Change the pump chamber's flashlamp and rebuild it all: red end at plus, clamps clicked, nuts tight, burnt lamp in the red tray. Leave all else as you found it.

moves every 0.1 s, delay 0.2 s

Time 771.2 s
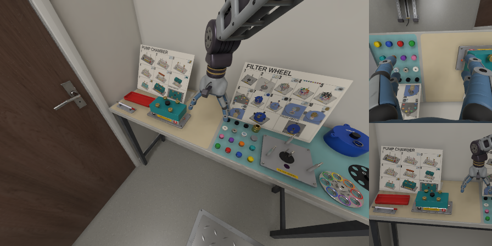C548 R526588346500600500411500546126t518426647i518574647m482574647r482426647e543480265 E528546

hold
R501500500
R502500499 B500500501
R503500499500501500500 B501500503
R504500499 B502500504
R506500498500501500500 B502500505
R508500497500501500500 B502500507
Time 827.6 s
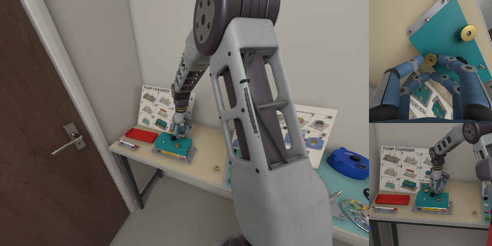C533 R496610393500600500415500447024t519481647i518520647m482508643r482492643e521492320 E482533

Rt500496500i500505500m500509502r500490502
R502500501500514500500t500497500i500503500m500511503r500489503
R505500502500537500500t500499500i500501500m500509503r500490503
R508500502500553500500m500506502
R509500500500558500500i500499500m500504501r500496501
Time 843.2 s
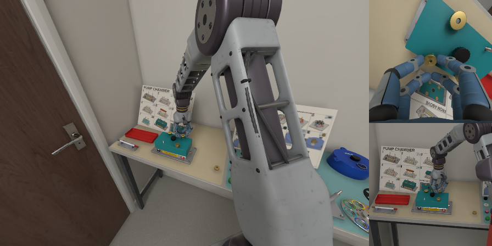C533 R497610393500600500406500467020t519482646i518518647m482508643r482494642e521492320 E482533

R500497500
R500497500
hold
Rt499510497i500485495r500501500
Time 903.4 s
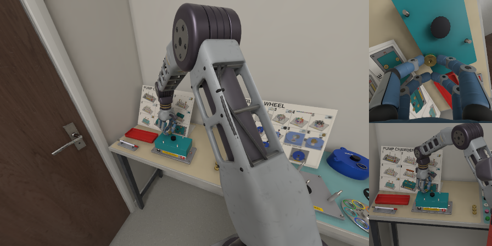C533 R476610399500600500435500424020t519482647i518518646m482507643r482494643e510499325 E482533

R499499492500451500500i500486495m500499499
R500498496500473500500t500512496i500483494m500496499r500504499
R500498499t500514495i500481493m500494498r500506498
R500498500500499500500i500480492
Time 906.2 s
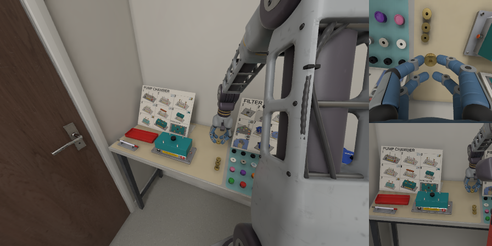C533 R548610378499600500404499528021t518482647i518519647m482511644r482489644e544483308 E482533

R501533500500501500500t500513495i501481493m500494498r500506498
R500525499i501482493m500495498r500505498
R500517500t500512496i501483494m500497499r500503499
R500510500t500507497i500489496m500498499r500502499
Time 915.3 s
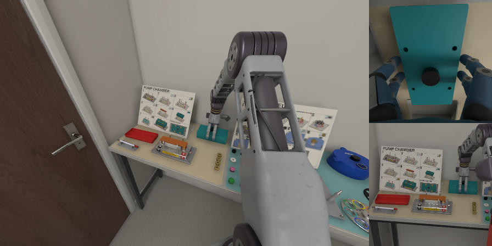C533 R548626417500600500463500407112t518436646i518564647m482564647r482436647e544507340 E482533

R500489499t500504500i500498500m500498500r500502500
R499476499t500507500i500495500m500495500r500505500
R499465498t500510500i500492500m500492500r500508500
R497461494t500510500i500490500m500490500r500510500
R494463484t500507500i500489500m500489500r500511500
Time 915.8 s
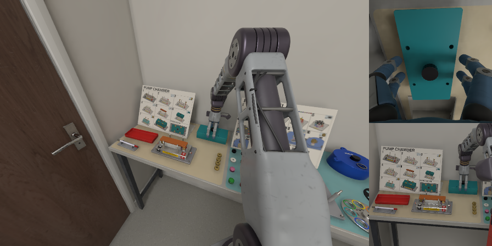C533 R548622417500600500463500407109t518438646i518563647m482563647r482437647e544505338 E482533

R490471474t500505500i500488500m500489500r500511500
R485482463t500504500i500488500m500489500r500512500
R479492454t500505500i500488500m500488500r500512500
R474498452t500507500i500489500m500488500r500512500
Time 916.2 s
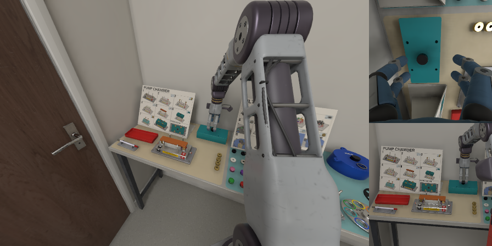C533 R545606410500600500462500407084t518450646i518549647m482549647r482451646e543495328 E482533

R469499455t500508500i500490500m500489500r500511500
R463500464t500508500i500495500m500495500r500505500
R457500473t500509500i500496500m500496500r500504500
R450500485t500505500
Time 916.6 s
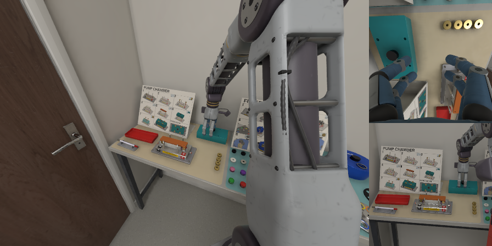C533 R536603393500600500462500407065t518456646i518537647m482537647r482463647e538485313 E482533

R444500494t500505500
R441501500t500501500i500497500m500497500r500503500
R442500502t500505499i500491498m500491498r500509498
R449500504t500502500i500499500m500499500r500501500
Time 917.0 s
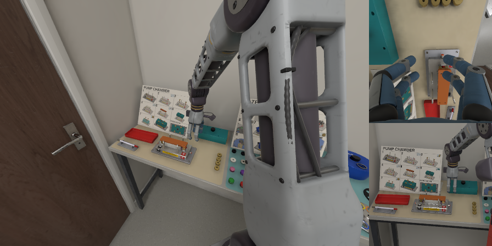C533 R513603383501600500462500407051t518465646i518532647m482532647r482468647e529484309 E482533

R458502503i500502500m500502500r500498500
R471507502
R482514501
R492519501
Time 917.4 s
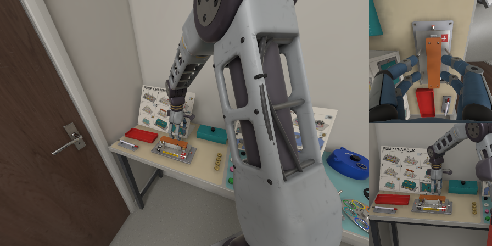C533 R492604384501600500462500407043t518469646i518528646m482528646r482472646e520487312 E482533

R498522500t500501500i500499500m500499500r500501500
R500518500t500505500i500496500m500496500r500504500
R500513500t500508500
R500507500t500505500i500496500m500496500r500504500
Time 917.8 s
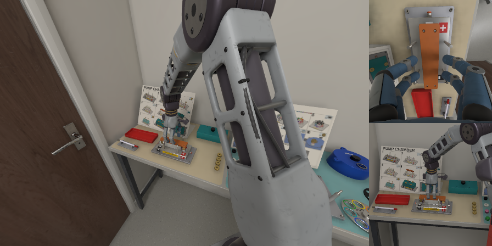C533 R486611384500600500463500407046t518468646i518531646m482531646r482469646e516490316 E482533

Rt500504500i500496500m500496500r500504500
Rt500499500i500496500m500496500r500504500
Ri500501500m500501500r500504500
Rt500505499i500495499m500495499r500505499
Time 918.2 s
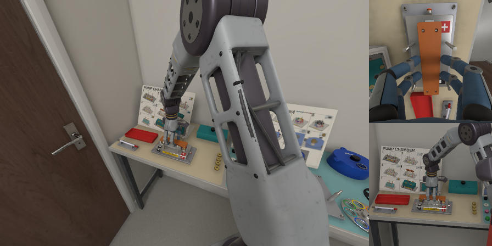C533 R486615384500600500463500407037t518474646i518527646m482527646r482473646e515492317 E482533

Rt500510498i500488497m500488497r500512497
R500499500t500513497i500483495m500483495r500517495
R500494500
R500488500t500511496
R501481500m500484495
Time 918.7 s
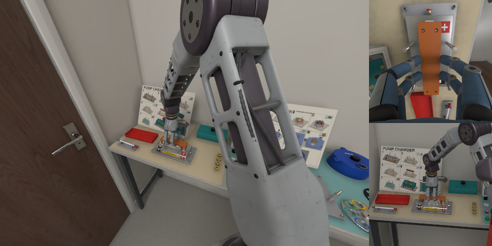C533 R486615384500600500463500407033t518476647i518525646m482525646r482476646e515491317 E482533

R502478500
R507479501
R514484502
R526492502
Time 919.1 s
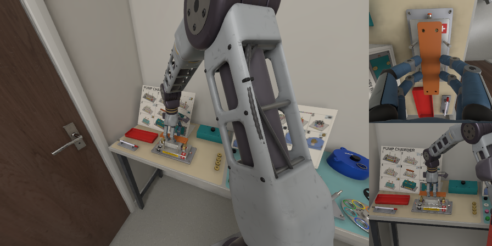C533 R486608384500600500463500407033t518476646i518525646m482525646r482476646e517489314 E482533

R537498503
R548500505
R556500505
R560500505
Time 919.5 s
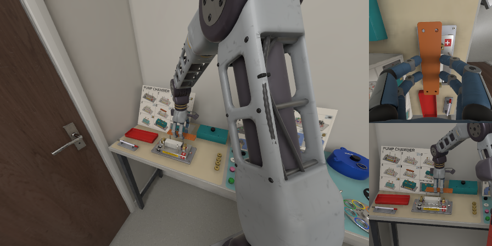C533 R499604385500600500463500407033t518476646i518525646m482525646r482476646e522486312 E482533

R559502505
R553507505
R546515504
R535526503
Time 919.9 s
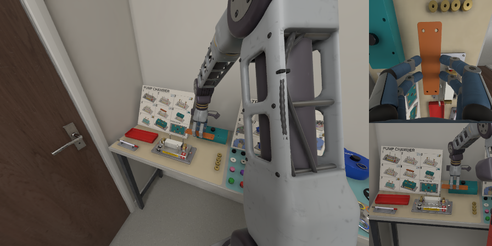C533 R525604388499600500462500407033t518476646i518525646m482525646r482476646e533485312 E482533

R524534502
R512538501
R505538500
R501532500
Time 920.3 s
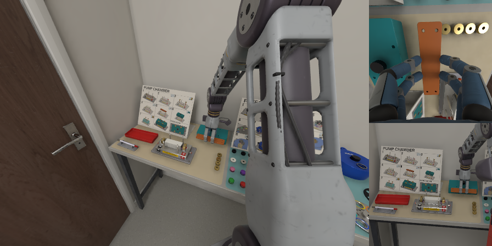C533 R538616389500600500463500407033t518476646i518525646m482525646r482476646e539488318 E482533

R500525501
R500518500
R500512500t500508498i500488497m500488497r500512497
R500505500t500503499i500496499m500496499r500504499
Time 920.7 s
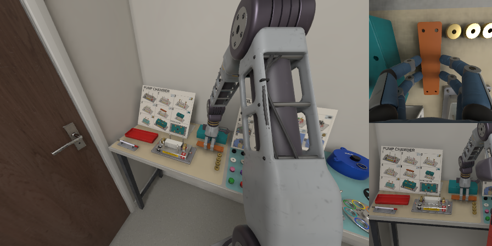C533 R539629389500600500463500407033t518476646i518525646m482525646r482476646e540494326 E482533

Rt500499500i500501500m500501500r500499500
hold
Rt500499500i500501500m500501500
Ri500501500m500501500r500499500
Rt500497500i500503500m500503500r500497500
Rt500495500i500506500m500506500r500494500
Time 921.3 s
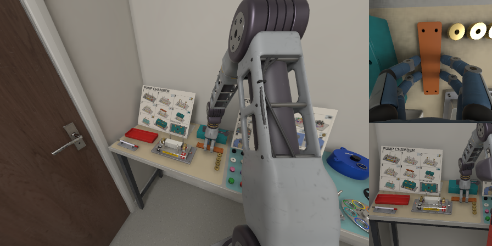C533 R539632389500600500463500407037t518474646i518527646m482526646r482474647e540496328 E482533

R500501500i500505500
Ri500503500m500503500
hold
Rm500502500
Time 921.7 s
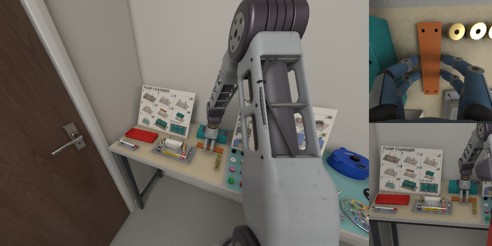C533 R539632389500600500463500407046t518469646i518531646m482531646r482469646e540496328 E482533

hold
Ri500502500
Ri500502501m500501501
R500499500t500501500i500499500m500499500r500501500
R500490500r500502500
R500478500t500506499i500491498m500491498r500509498
R499465500t500511497i500484496m500484496r500516496
R497458500t500500501i500500501m500499501r500499501
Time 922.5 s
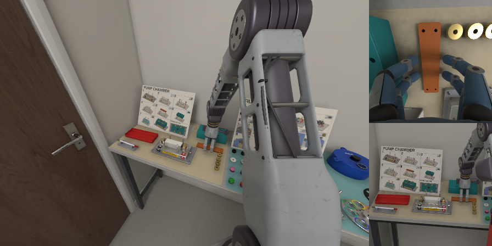C533 R539629389500600500462500407045t518470646i518530646m482531646r482470646e540495327 E482533

R490457499t500496501r500494502
R482461498i500508502
R470470497
R460480497
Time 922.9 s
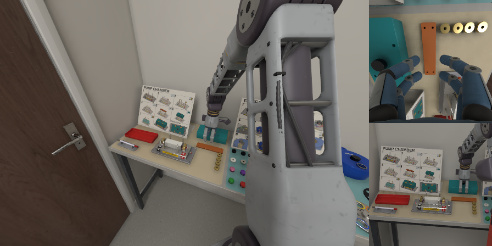C533 R537613389500600500462500407037t518473646i518526646m482526646r482474646e539488317 E482533

R450490496
R444497495
R440500495
R442500495
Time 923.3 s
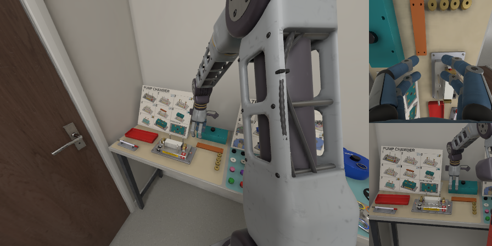C533 R520604387500600500462500407042t518471646i518529646m482528647r482471647e532485312 E482533

R449500495
R458501496
R469505498
R479511498
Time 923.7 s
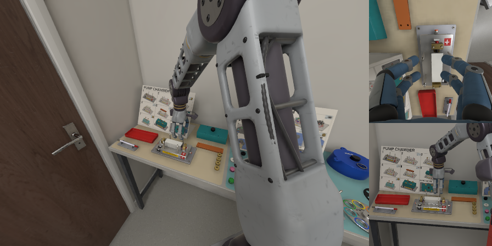C533 R494603385501600500463500407042t518471646i518529646m482528647r482471647e522486312 E482533

R489519499
R496526500
R500528500
R500524500t500501500i500499500m500498500r500502500
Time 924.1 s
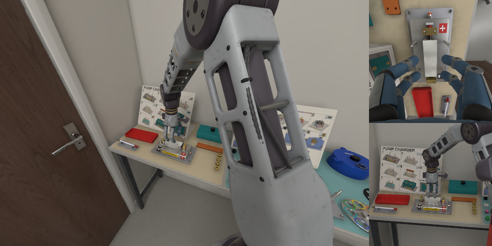C533 R486608384501600500463500407042t518471646i518529646m482528647r482471647e517489314 E482533

R500517500t500505500i500495500m500494500r500505500
R500512500t500508500i500492500r500505500
R500506500t500504500i500495500m500494500r500505500
Rt500504500i500495500m500495500r500505500
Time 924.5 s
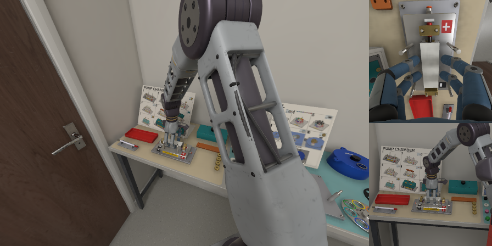C533 R486618384500600500463500407039t518472646i518528646m482527647r482473647e514493319 E482533

Rt500501500i500499500m500498500r500501500
Rt500506498i500492497m500492497r500508497
Rt500511497i500484495m500484494r500516495
Rt500514495i500480493m500479492r500520493
R500499500
R500492500
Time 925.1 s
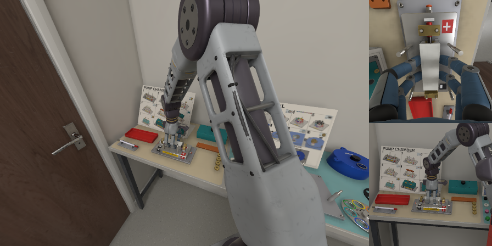C533 R486620384500600500463500407028t518478646i518522646m482521647r482478646e514494320 E482533

R500483500m500481493r500519493
R500473500
R501468500
R502466499
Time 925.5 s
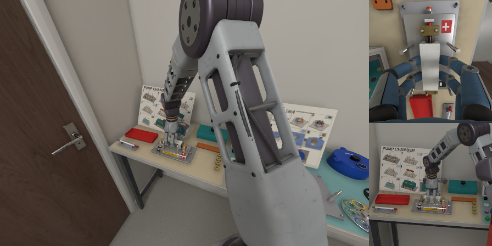C533 R486618384500600500463500407027t518479646i518521646m482521646r482478646e515492318 E482533

R504470499
R512480498
R523490497
R535496494
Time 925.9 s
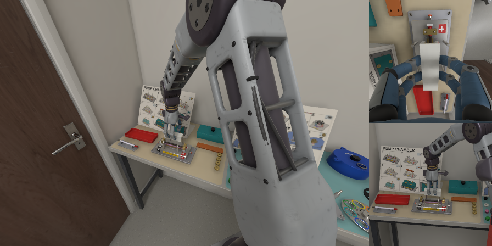C533 R486604384500600500463500407027t518479646i518521646m482521646r482478646e518487312 E482533

R546498493
R554500492
R558501491
R556506491
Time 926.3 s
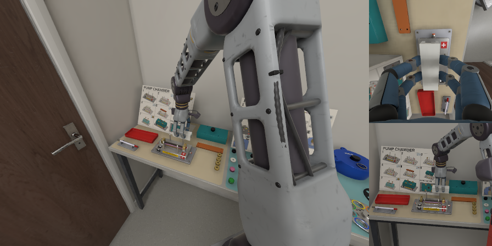C533 R501600382500600500463500407027t518479646i518521646m482521646r482478646e525484307 E482533

R549513492
R537524494
R526533496
R514539498
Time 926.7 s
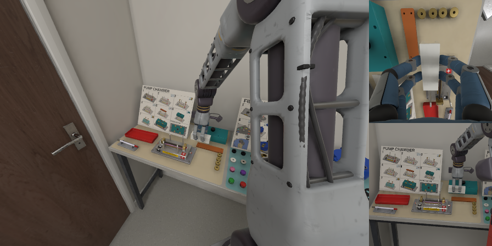C533 R524603378499600500463500407027t518479646i518521646m482521646r482478646e535481305 E482533

R506538499
R502533500
R500526500
R499518500
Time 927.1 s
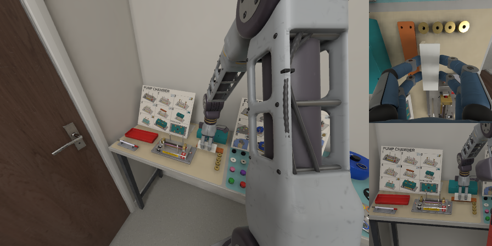C533 R532617377500600500463500407027t518479646i518521646m482521646r482478646e537486314 E482533

R500512500t500510497i500486495m500485495r500514495
R500506500t500503499i500495499m500495499r500505499
Rt500499500i500501500m500501500r500499500
hold
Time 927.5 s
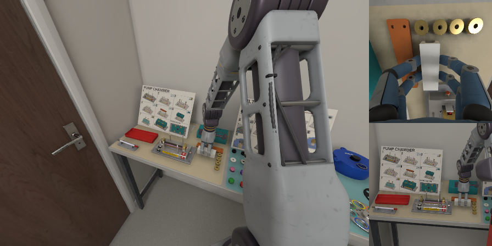C533 R532628377500600500463500407027t518479646i518521646m482521646r482478646e536490320 E482533

R500500500t500499500
Ri500501500m500501500r500499500
Rt500497500i500503500m500503500r500497500
Rt500494500i500506500m500507500r500494500
Rt500495500i500505500m500505500r500496500
hold
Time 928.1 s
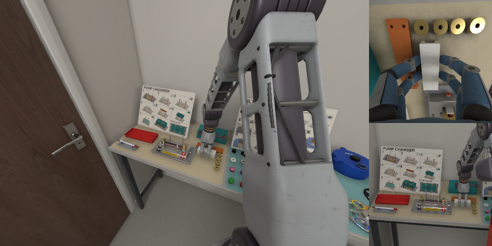C533 R532628377500600500462500407032t518476646i518524646m482523647r482476647e536490320 E482533

Rr500499500
hold
hold
R500488500t500501500i500499500m500498500r500502500
R500475500t500505499i500492498m500491498r500509498
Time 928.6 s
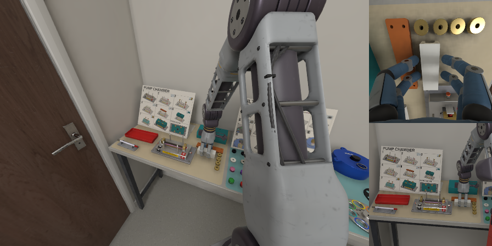C533 R532628377500600500462500407042t518471646i518529646m482529647r482471647e536490320 E482533

R498464501t500501500i500499500m500499500r500501500
R494459502
R484459503t500499501
R472466506
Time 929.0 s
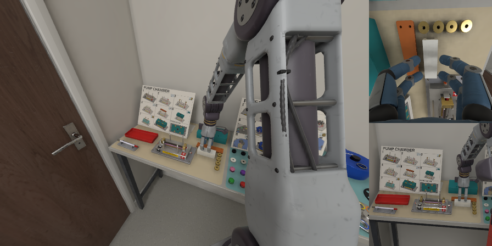C533 R531617377500600500462500407036t518473646i518525646m482525646r482475646e536486314 E482533

R459478509
R449489512
R442497514
R439499514
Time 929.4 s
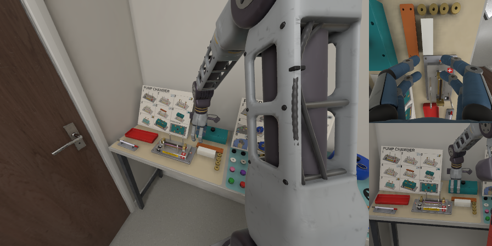C533 R517604380500600500462500407039t518473647i518528646m482527647r482473647e533482307 E482533

R438500514
R439500514
R442500514
R446500513
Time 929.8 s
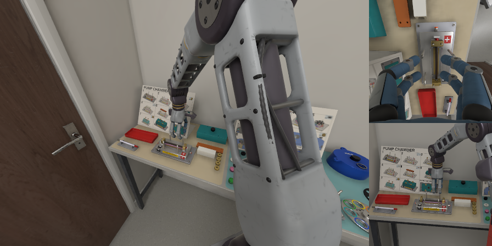C533 R491603386501600500462500407039t518473647i518528646m482527647r482473647e521487312 E482533

R457502510
R468505507
R481513505
R491522503
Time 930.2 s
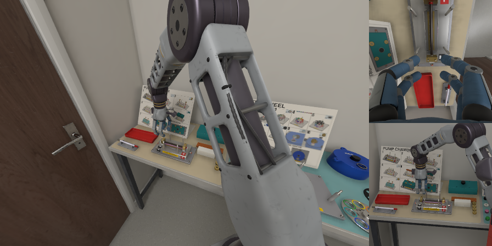C533 R470604391501600500462500407039t518473647i518528646m482527647r482473647e510494318 E482533

R497526501
R499525500t500503500i500499500m500498500r500502500
R500519500t500506500i500495500m500494500r500505500
R501513500t500506500i500492500r500509500
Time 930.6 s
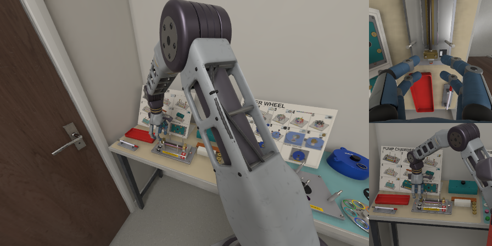C533 R466612392500600500463500407039t518473647i518528646m482527647r482473647e505499322 E482533

R501507500t500506500i500490500m500495500r500505500
Rt500503500i500495500m500495500r500505500
Rt500500499i500501500m500495500r500505500
Rt500500499m500494500r500505500
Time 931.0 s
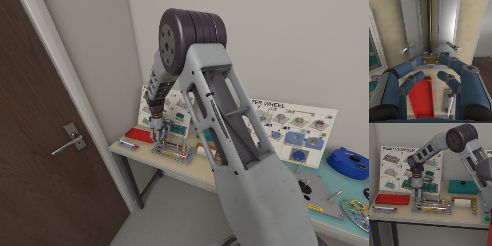C533 R466618392500600500463500407028t518479647i518522647m482521647r482480647e504501324 E482533

Rm500494500r500505500
Rm500494500r500505500
Rm500494500r500505500
Rm500494500r500505500
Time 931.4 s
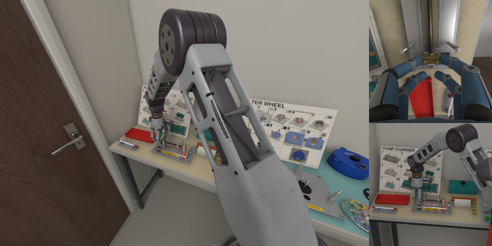C533 R466618392500600500463500407030t518478647i518524647m482515647r482484647e504501324 E482533

Rm500494500r500505500
Rm500494500r500505500
Rr500505500
Rt500508497i500488496m500489494r500511495
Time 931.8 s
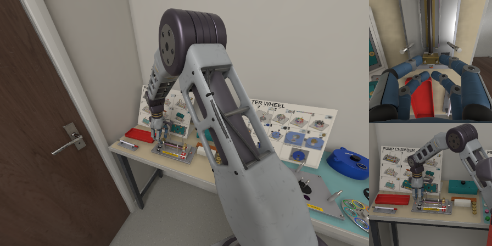C533 R466618392500600500463500407030t518478646i518524647m482508647r482491647e504501324 E482533

Rt500523490i500466484m500469479r500531480
Rt500536480i500451468m500455460r500544461
Rt500538477i500448463m500453455r500546456
Rr500546457
hold
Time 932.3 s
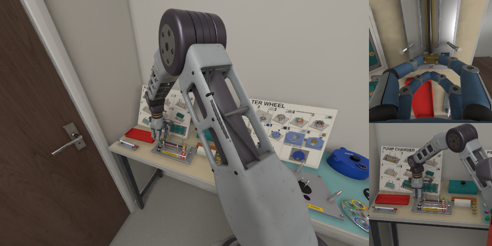C533 R466618392500600500463500407024t518481645i518521646m482504645r482495645e504501324 E482533

Rt500537477
Ri500448463
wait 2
R500497500
R500495500
R500493500
R500491500
R500486499
R500485499
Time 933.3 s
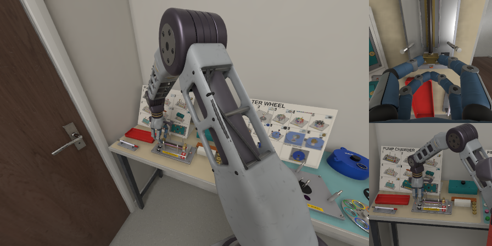C533 R466618392500600500463500407024t518482645i518521646m482504645r482495645e504501324 E482533

R500477500
R502473499500502500500
R508478495500506500500
R516487491500511500500
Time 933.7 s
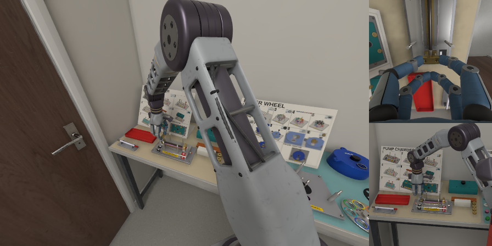C533 R466610392500600500463500407024t518482645i518521646m482504645r482495645e506498321 E482533

R526494486500519500500
R535498479500526500500
R544500474500533500500
R550500471499537500500
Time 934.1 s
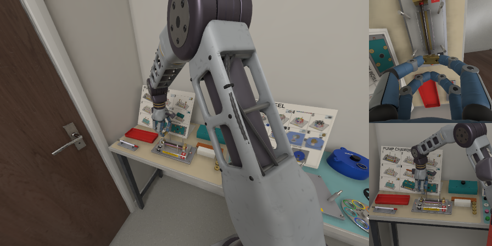C533 R471603389500600500451500413024t518482645i518521646m482504645r482495645e511492316 E482533

R553500469499539500500
R553500469500540500500
R554500469500540500500
R553501469499539499500
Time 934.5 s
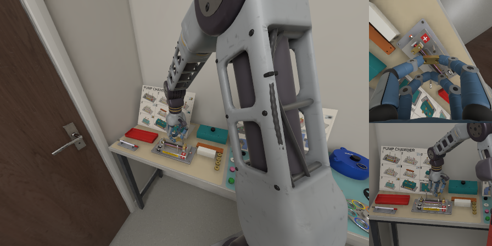C533 R491603378500600500415500448024t518482645i518521646m482504645r482495645e522483306 E482533

R547507472499536499500
R541514476500531500500
R531525482500523500500
R522534487499516499500
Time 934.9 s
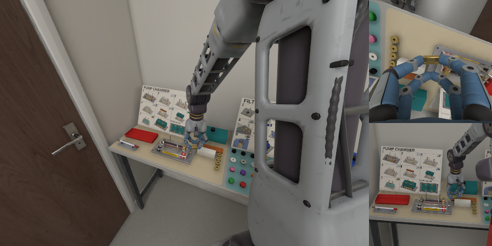C533 R516605363500600500401500511024t518482645i518521646m482504645r482495645e532477295 E482533

R512539494499509499500
R505538497500504500500
R501533499
R500525500
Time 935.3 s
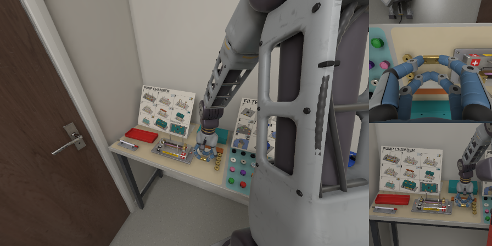C533 R526618357500600500407500537024t518482645i518521646m482504645r482495645e535479301 E482533

R500518500
R500512500t500529485i500457476m500461470r500538471
R500506500t500511496i500483494m500485492r500515492
Rt500499500i500500501m500499500r500501500
